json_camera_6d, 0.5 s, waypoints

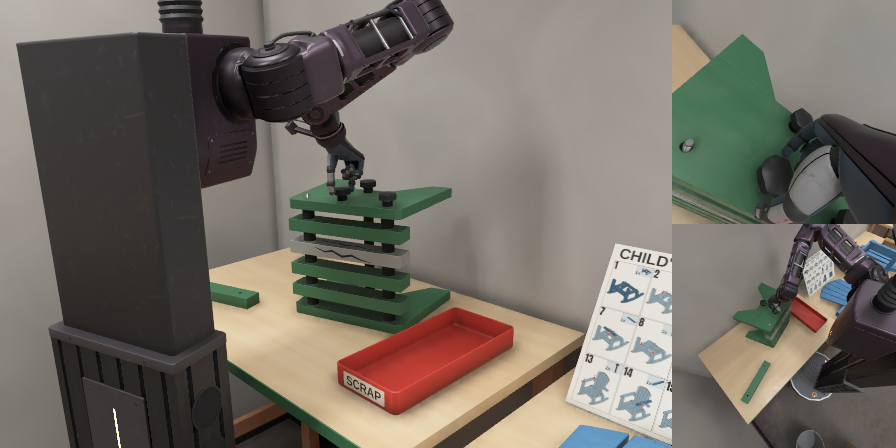R 13 -78 1251, -1 98 19, 65 -14 75, 35, tips 13 7 105, 13 72 106, 6 37 62, -8 34 55, -18 32 49. Base. Camera 1290, -4 -97 -26
{"arm": {"position": [0.013, -0.078, 1.251], "rotation": [-0.763, -0.128, 0.633, 0.646, -0.141, 0.750], "gripper": 0.035, "thumb": [0.013, 0.007, 0.105], "index": [0.013, 0.072, 0.106], "middle": [0.006, 0.037, 0.062], "ring": [-0.008, 0.034, 0.055], "little": [-0.018, 0.032, 0.049]}, "base": [0.000, 0.000, 0.000]}

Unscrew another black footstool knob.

{"arm": {"position": [0.019, -0.103, 1.240], "rotation": [-0.696, -0.158, 0.701, 0.718, -0.120, 0.686], "gripper": 0.035, "thumb": [0.012, 0.007, 0.105], "index": [0.012, 0.072, 0.106], "middle": [0.006, 0.037, 0.062], "ring": [-0.009, 0.034, 0.055], "little": [-0.018, 0.033, 0.049]}, "base": [0.000, 0.000, 0.000]}
